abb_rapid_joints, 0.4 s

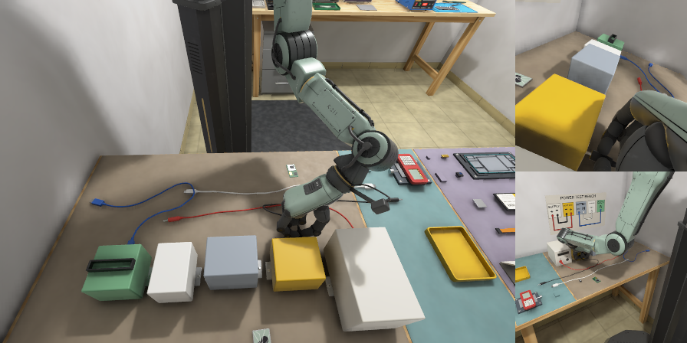R joints 33 12 76 -40 -91 120, 412 -397 25, 14 -22 -96, -85 -53 0, 0, tips 21 44 128, 25 67 131, 8 54 76, -14 52 68. Torso joints 729. Base. Camera 453 -673 564, -33 56 -76, 84 54 3
MoveAbsJ [33.2,12.2,75.7,-39.7,-91.3,120.4], vmax, fine, tool0;
g_MoveTo 0.0;
Set_thumb [20.7,43.7,128.2];
Set_index [25.0,66.8,131.0];
Set_middle [8.0,54.2,76.2];
Set_ring [-13.5,51.6,67.9];
Set_torso [729.4];
Set_base [0.0,0.0,0.0];

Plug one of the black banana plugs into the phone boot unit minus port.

MoveAbsJ [33.5,13.5,74.0,-39.6,-90.8,120.5], vmax, fine, tool0;
Set_thumb [23.7,62.3,117.4];
Set_index [28.5,46.9,117.1];
Set_middle [8.0,53.9,76.3];
Set_ring [-13.5,51.6,66.9];
Set_base [0.0,0.1,0.0];
